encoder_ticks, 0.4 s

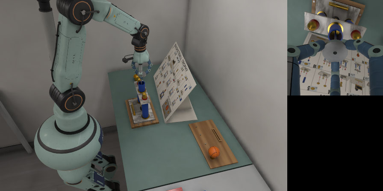R joints -28 8 116 -4 50 -43, 352 188 300, 0 0 -100, 28 96 0, 42, tips 0 -29 146, 25 14 146, -25 15 146. Torso joints 291. Base. Camera 173 -779 1010, 14 73 -66, 97 -22 -4
1727,2138,3364,1999,2622,1558,42,0,-29,146,25,14,146,-25,15,146,291,0,0,2048

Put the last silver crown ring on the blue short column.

1725,2139,3379,1998,2607,1561,27,0,-20,142,13,7,142,-12,7,141,291,0,0,2048
